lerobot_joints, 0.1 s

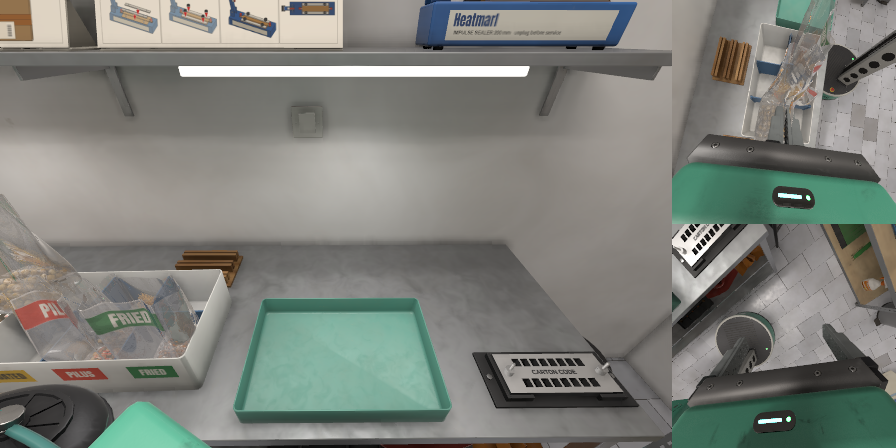R joints 109 101 -79 133 103 -107 33, 331 -466 1127, 15 -1 -99, 1 -100 1, 110. L joints 60 116 -56 61 132 -112 -103, 209 806 1182, 25 -50 -83, -89 -46 0, 3. Torso joints 631. Base. Head 26 34. Camera 131 41 1440, 74 36 -57, 44 -90 0
{"right_j1.pos": 109.3, "right_j2.pos": 100.8, "right_j3.pos": -78.9, "right_j4.pos": 133.1, "right_j5.pos": 103.2, "right_j6.pos": -107.5, "right_j7.pos": 33.4, "right_grip.pos": 100, "left_j1.pos": 59.6, "left_j2.pos": 115.9, "left_j3.pos": -56.2, "left_j4.pos": 60.9, "left_j5.pos": 132.2, "left_j6.pos": -112.2, "left_j7.pos": -102.8, "left_grip.pos": 3, "t1.pos": 630.9, "forward.pos": 0.0, "left.pos": 0.0, "turn_left.pos": 0.0, "pan.pos": 25.9, "tilt.pos": 34.4}

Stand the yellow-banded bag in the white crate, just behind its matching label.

{"right_j1.pos": 109.3, "right_j2.pos": 100.6, "right_j3.pos": -78.8, "right_j4.pos": 132.9, "right_j5.pos": 103.3, "right_j6.pos": -107.6, "right_j7.pos": 33.5, "right_grip.pos": 100, "left_j1.pos": 63.4, "left_j2.pos": 122.7, "left_j3.pos": -62.0, "left_j4.pos": 68.7, "left_j5.pos": 134.8, "left_j6.pos": -110.6, "left_j7.pos": -103.0, "left_grip.pos": 5, "t1.pos": 629.9, "forward.pos": 0.0, "left.pos": -0.1, "turn_left.pos": 0.0, "pan.pos": 25.8, "tilt.pos": 34.4}
